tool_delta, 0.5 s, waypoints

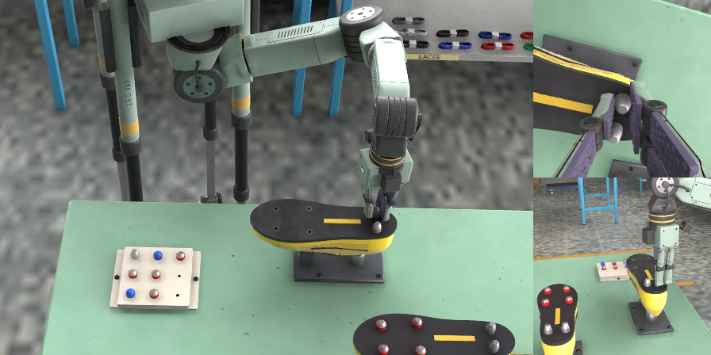R 254 1304 1058, 0 100 0, 97 0 24, 15. Base. Camera 1460, 3 76 65, 100 -4 0

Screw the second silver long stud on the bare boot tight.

R499501500500500426515 B500500500
